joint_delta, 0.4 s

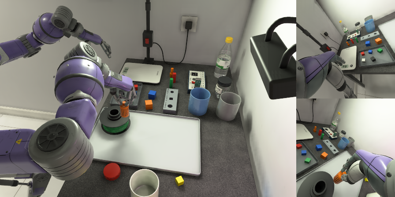R joints 134 30 -85 110 -119 96 -92, 559 -54 154, 1 -1 -100, 98 -20 1, 5, tips 15 36 124, 24 56 126, 7 57 125, -10 43 56. L joints 84 61 -22 119 61 -95 36, 527 298 151, 0 0 -100, -100 0 0, 96, tips 15 12 123, 21 -106 124, 4 -106 125, -13 -107 122. Torso joints 257. Base. Camera 444 -609 649, 27 71 -65, 94 -35 0

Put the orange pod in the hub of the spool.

R497431500521507536570495t501511497i498493498m500494497r500499501 L499500500500500501500500 B500500500
